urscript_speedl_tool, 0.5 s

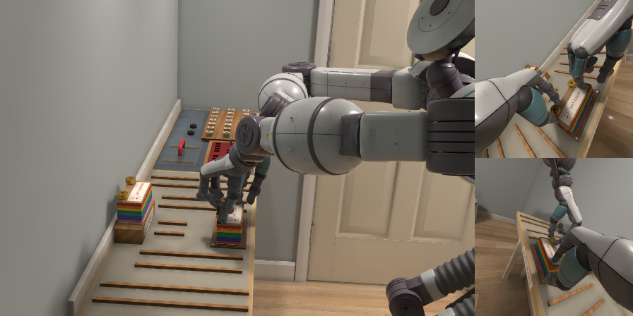R 46 612 1370, -14 96 -24, -60 -28 -75, 17, tips 22 32 153, 23 84 155, 9 54 93. L -11 601 1259, 1 100 3, 79 2 -61, 0, tips 8 -43 153, 36 -72 155, 8 -55 97. Base. Camera 681, 2 35 94, 100 -4 0

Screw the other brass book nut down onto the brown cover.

speedl(in_tool([0.000, 0.000, 0.000, 0.00, 0.00, 0.00]), a=5) # right
rq_move(223) # right
set_thumb([0.000, 0.000, 0.000]) # right
set_index([0.000, 0.000, 0.000]) # right
set_middle([0.000, 0.000, 0.000]) # right
speedl(in_tool([0.000, 0.000, 0.000, 0.00, 0.00, 0.00]), a=5) # left
rq_move(237) # left
set_thumb([-0.005, 0.039, 0.004]) # left
set_index([0.003, -0.036, 0.009]) # left
set_middle([0.000, 0.000, 0.000]) # left
set_base([0.000, 0.000, 0.000])
